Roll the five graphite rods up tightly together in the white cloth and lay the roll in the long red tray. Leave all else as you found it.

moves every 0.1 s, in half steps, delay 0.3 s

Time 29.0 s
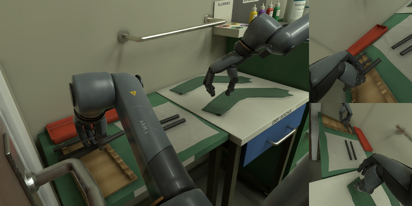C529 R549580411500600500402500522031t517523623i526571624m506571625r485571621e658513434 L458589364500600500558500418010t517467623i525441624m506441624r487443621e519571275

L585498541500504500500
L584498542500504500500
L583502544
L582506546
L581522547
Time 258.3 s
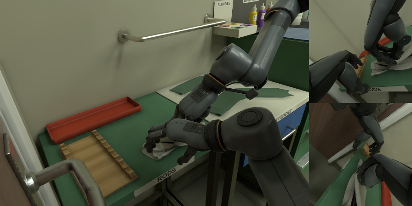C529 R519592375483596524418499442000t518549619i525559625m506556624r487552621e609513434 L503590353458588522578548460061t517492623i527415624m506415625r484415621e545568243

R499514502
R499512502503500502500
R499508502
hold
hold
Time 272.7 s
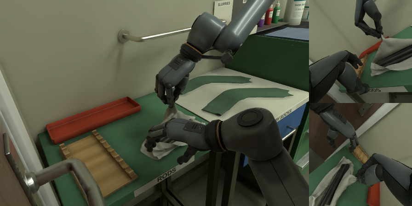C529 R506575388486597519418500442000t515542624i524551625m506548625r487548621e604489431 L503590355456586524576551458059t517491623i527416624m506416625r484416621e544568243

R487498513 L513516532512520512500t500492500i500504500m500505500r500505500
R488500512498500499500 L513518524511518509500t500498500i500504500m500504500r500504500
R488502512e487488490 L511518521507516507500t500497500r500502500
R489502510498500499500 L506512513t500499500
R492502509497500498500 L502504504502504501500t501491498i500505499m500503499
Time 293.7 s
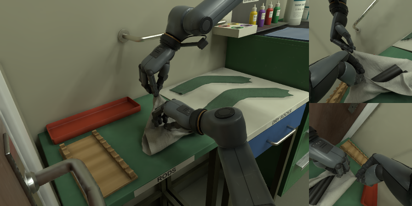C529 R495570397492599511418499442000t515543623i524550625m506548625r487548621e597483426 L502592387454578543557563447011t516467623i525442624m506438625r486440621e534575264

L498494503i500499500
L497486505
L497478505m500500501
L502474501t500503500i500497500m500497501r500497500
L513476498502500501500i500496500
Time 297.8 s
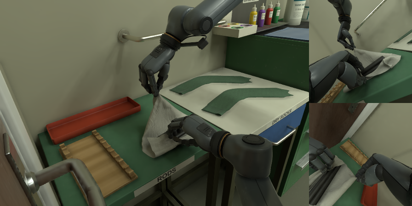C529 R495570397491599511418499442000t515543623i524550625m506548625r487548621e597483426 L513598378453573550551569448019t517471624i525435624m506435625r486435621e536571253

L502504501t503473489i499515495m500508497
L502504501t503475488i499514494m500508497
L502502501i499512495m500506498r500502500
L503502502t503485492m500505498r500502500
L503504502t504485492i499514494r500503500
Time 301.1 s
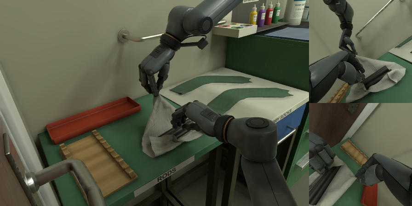C529 R495570397491599511418499442000t515543623i524550625m506548625r487548621e597483426 L516589379453573550550569448011t517466624i525438625m506439625r486438621e537572254

L503532488
L501528491
L500512496
hold
hold
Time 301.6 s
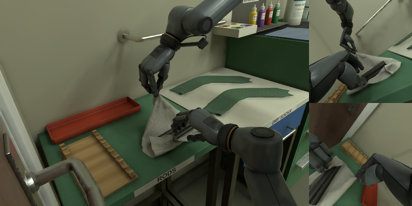C529 R495570397492599511418499442000t515543623i524550625m506548625r487548621e597483426 L517595376453573550550569448024t517473623i525433625m506433624r486433621e538571251

L502500501498500499500t500499500i500501500r500502500
L505494508489500491500r500504500
L509490515479500480500t501492498i500504499m500502499e514516523
L512490519473500474500t500498500i500502500m500502500e511520535
L512492519473500474500t500496499i500502499m500501500
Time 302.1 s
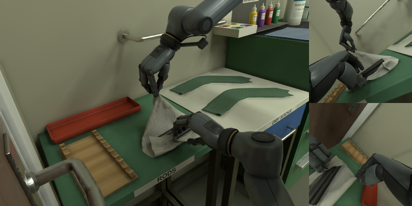C529 R495570397491599511418499442000t515543623i524550625m506548625r487548621e597483426 L517596375453573549551568447024t517473623i525433625m506433624r486433621e538571251

L508498517472500476500t501488497i499507498m500503499
L506504518472500473500t500502500i500499500m500500501
L505506519473500474500t501495499i500503500m500502500
L504510516476502478500t499506502i500497502m500500501
L503512511483502485500t500499500i500500501m500501499
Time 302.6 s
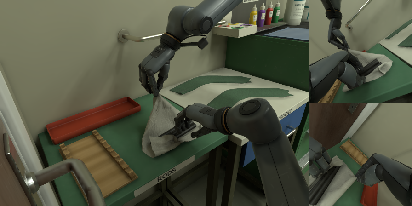C529 R495570397491599511418499442000t515543623i524550625m506548625r487548621e597483426 L520595379472592529564540434010t517463621i525440623m506436624r486437621e541577263

L501512505493500493500t501492498i500505499m500504499
L500514500t500503501i500499500m500501500
L500516500i500498500
L500516500500500500500
L500514500
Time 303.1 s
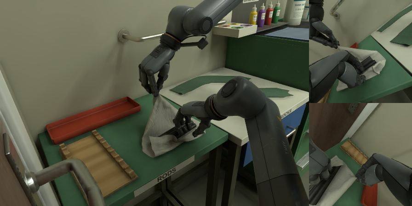C529 R495570397491599511418499442000t515543623i524550625m506548625r487548621e597483426 L521598382486598514568520429007t518462621i525440624m506438624r486437621e541579271

L500510500
hold
hold
L500506500
L500510500
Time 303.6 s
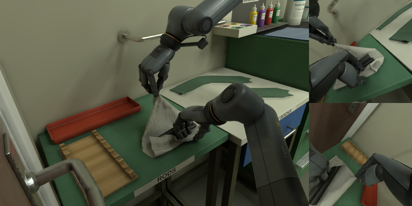C529 R495570397491599511418499442000t515543623i524550625m506548625r487548621e597483426 L521601382486598514568520429015t517469623i525437624m506437624r486437621e541579270

Lt500502500e494498499
hold
Lt500503501
hold
Lt500503501
L498510499498500499500
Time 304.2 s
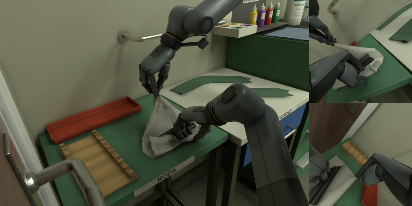C529 R495570397491599511418499442000t515543623i524550625m506548625r487548621e597483426 L521601382486598515568520429015t517468623i525437624m506437624r486437621e540578270

L497510501493500496500t500504501
L496510502489500491500
L496508502488500488500
L496508502487500490500t500502501i500501500m500501500r500501500
L500508500491500495500t501496499i500503499r500505500
L502506497497500498500t501488497i499507498m500503499
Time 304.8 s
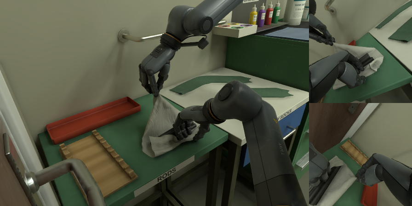C529 R495570397491599511418499442000t515543623i524550625m506548625r487548621e597483426 L521601382491599510568513428015t517468623i525437624m506437624r486437621e540579273

L503506495t502480493i499511496m500505498r500504500
L502504497t503476490i499513495m500507497
L504502498t503481491i499511496m500506498r500502500
L504500498t503484492i499512496m500505499r500502500
L505500496t504483491i499513495m500504499r500503500
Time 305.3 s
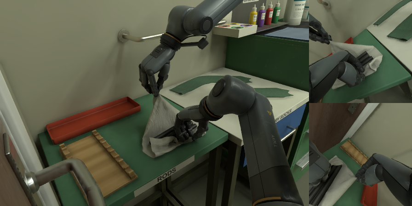C529 R495570397491599511418499442000t515543623i524550625m506548625r487548621e597483426 L521602382495600505569507428000t518457620i524444622m506441623r486442621e540579275

L505502496t504482491i499515494m500505498
L503502495t504481490i499516493m500506498r500503499
L502502497
Lt504481490m500506498r500502500
Li499517493
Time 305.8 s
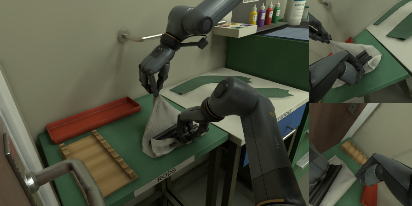C529 R495570397491599511418499442000t515543623i524550625m506548625r487548621e597483426 L523602381495600505569507428000t517451618i524445623m506446622r487445621e540579273

L499496502502500501500m500506497r500501500
L496488502504500505500t505480489m500507497r500501500
L495482504507500507500i499517492r500501500
L497478505511500509500i499518492r500501500
L495474504515498514500m500507497r500501500
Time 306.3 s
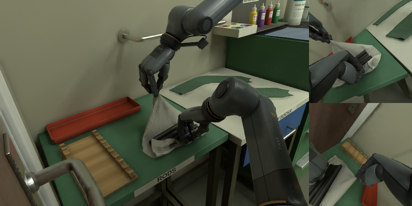C529 R495570397491599511418499442000t515543623i524550625m506548625r487548621e597483426 L523602381495600506569508428000t516451619i524445623m506446623r487447621e541579273

L495476504517500518500
L496486502512500512500t501506505i500502501m500502502r500504500
Lt501507505r500500499
L500500500t501505503i500503500m500500501r500499500
L500500500t502489495i499511496m500505497
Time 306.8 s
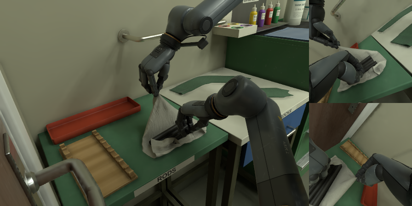C529 R495570397491599511418499442000t515543623i524550625m506548625r487548621e597483426 L521596382484597517567523430000t516451619i524445624m506447623r487449621e540579270

Lt501494498i499506498m500503499
Lt500498500i500504499
Lt501498500m500502500
Lt500499499i500503499m500501499
Lt500500499
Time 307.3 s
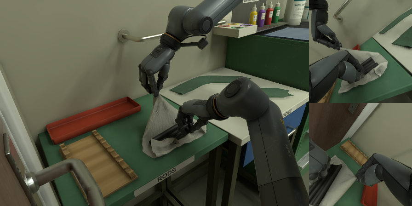C529 R495570397491599511418499442000t515543623i524550625m506548625r487548621e597483426 L521595382482597518567526430000t517455623i524446625m506448624r487449621e540578270

Lt500499499
Lt500497499i500503499m500502499
Li500503499
hold
L499500502m500501500
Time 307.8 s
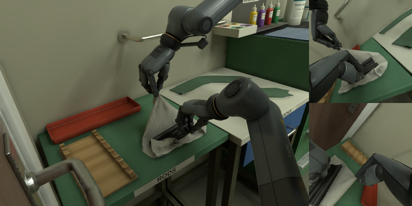C529 R495570397491599511418499442000t515543623i524550625m506548625r487548621e597483426 L521595382482597518567526430000t516458623i524447625m506449624r487449621e541578270

hold
hold
hold
L495508490513502510500
L490518482522504521500
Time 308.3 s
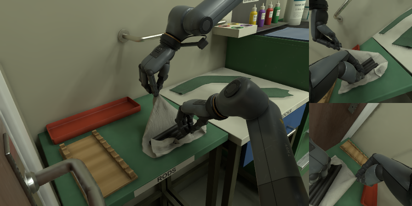C529 R495570397491599511418499442000t515543623i524550625m506548625r487548621e597483426 L521595383482597518567526430000t516457623i524447625m506449625r487449621e540578270

L492520483521506520500
L495516490517506515500
L494516499513504510500
L493514503507502507500
L492506505505502503500
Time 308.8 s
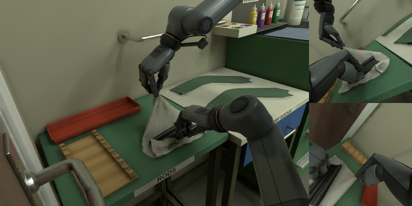C529 R495570397491599511418499442000t515543623i524550625m506548625r487548621e597483426 L519598380472591531561542432000t516457623i524447625m506449625r487449621e541575259

L492502505t502485494i499510496m500505497r500504500
R498502499 L494500506t504473487i499517492m500509495
R497506501 L494500506t506467482i498521490m500511494
R499508502 L493500507t506468483
R500508500 L493500507
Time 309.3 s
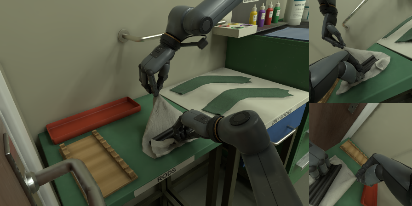C529 R495570397491599511418499442000t515543623i524550625m506548625r487548621e596483426 L517600381469588537557548434000t516456622i524447625m506449624r487450621e540575258

R508502491502502501500
R516496482
R522492476502500501500
R522492476502500501500
R519492481e507472493
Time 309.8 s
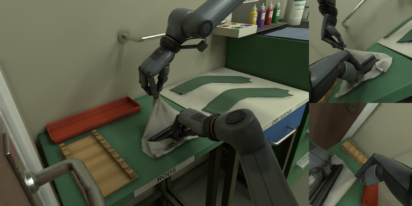C529 R496571396491599511418499443000t515543623i524550625m506548625r487548621e596481425 L515600383469588536558548434000t515452622i524447625m506449625r487453621e540575260

R516492482501500503500e507474493
R514490485e507484497
R512490488e507492500
R510492492e506496501
R508494491
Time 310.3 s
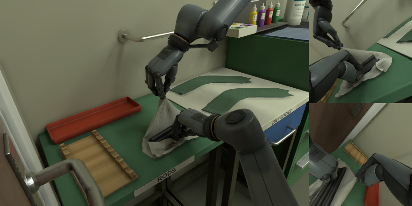C529 R501570391490599512418499443000t515543623i524550625m506548625r487548621e598476424 L515600383469588537558548434000t516452622i524447625m506449625r487453621e540575260

R510496487
R514498485
R514498485
R514498485
R514502485
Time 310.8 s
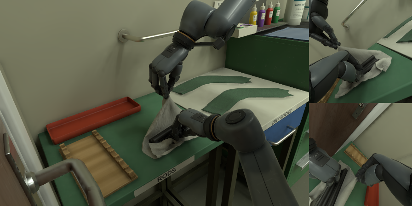C529 R504568388490599513418499443000t515543623i524550625m506548625r487548621e600475424 L515600383469588537558548434000t515452622i524447625m506449625r487453621e540575260

R514504485
R515504483 Li498521489
R515506483
R510504492
hold
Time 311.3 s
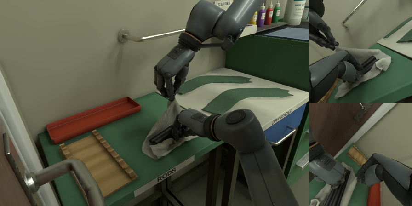C529 R507568384490599513418499443000t515543623i524550625m506548625r487548621e603477426 L516600383469588537558548434000t515452622i524447625m506449625r487453621e540575260

R500500500
hold
hold
hold
L499502502
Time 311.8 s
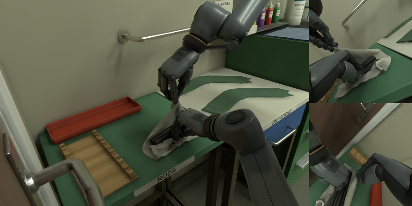C529 R509569382490599512418499443000t515543623i524550625m506548625r487548621e604479428 L516600383469588537557548434000t515452622i524447625m506449625r487453621e540575260

hold
hold
hold
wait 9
R501498498
R503496495
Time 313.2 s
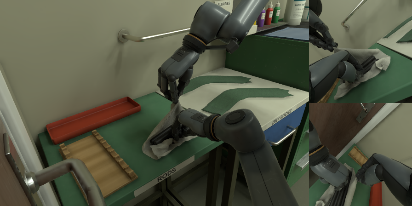C529 R510569382490599512418499443000t515543623i524550625m506548625r487548621e604479428 L515600383469588537558548434000t515452622i524447625m506449625r487453621e540575260

R506496494
R506496494
R506498494
R506500494
R507502493
R507502493
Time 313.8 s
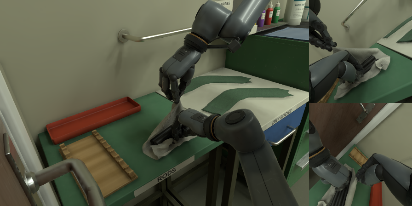C529 R510568381490599512418499443000t515543623i524550625m506548625r487548621e604479428 L515600383469588537558548434000t515452622i524447625m506449625r487453621e540575260

hold
R501500498
hold
hold
hold
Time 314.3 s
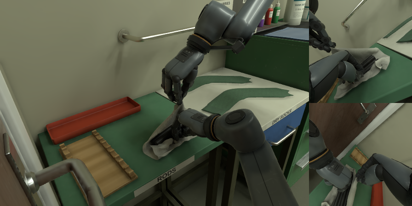C529 R512568379490599512418499443000t515543623i524550625m506548625r487548621e605480429 L515600383469588537557548434000t515452622i524447625m506449625r487453621e540575260

hold
hold
hold
hold
hold
hold
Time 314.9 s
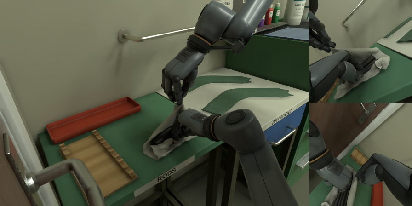C529 R512568379490599512418499443000t515543623i524550625m506548625r487548621e605480429 L515600383469588537558548434000t515452622i524447625m506449625r487453621e540575260

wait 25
R499500497
R497500493
R495500492
R495500492
R497500493
R497500493
R497500493
